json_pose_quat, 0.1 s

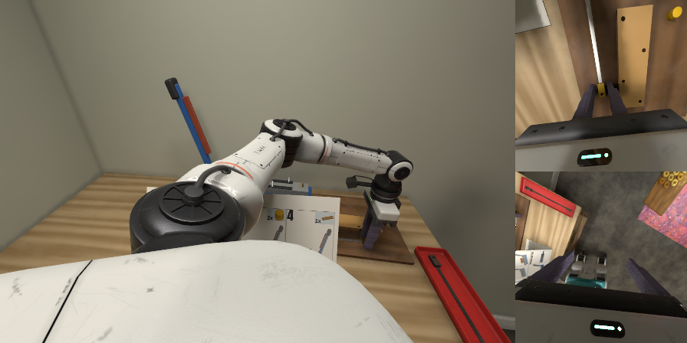R 435 -72 460, 0 0 -100, 0 -100 0, 128. L 496 498 24, 0 0 -100, 31 95 0, 30. Base. Head 80 32. Camera 86 88 565, 15 83 -53, 98 -18 0
{"right": {"position": [0.435, -0.072, 0.460], "rotation": [0.000, -1.000, 0.000, 0.000], "gripper": 0.128}, "left": {"position": [0.496, 0.498, 0.024], "rotation": [0.000, -0.159, -0.987, -0.002], "gripper": 0.030}, "base": [0.000, 0.000, 0.000], "head": [1.389, 0.560]}

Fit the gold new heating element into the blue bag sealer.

{"left": {"gripper": 0.000}}
